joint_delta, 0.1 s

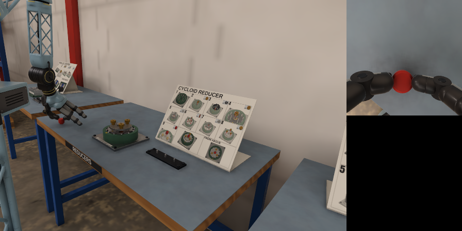R joints 9 43 7 137 16 -25 79, 589 -35 39, 41 -7 -91, -17 -98 -1, 22, tips 0 -26 158, 30 118 162, 0 19 160, -30 119 162. Torso joints 571. Camera -581 -553 432, 95 -8 -29, -7 -100 5

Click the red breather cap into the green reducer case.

R544461496525492522505485t500506498i500493505m500492497r500492505
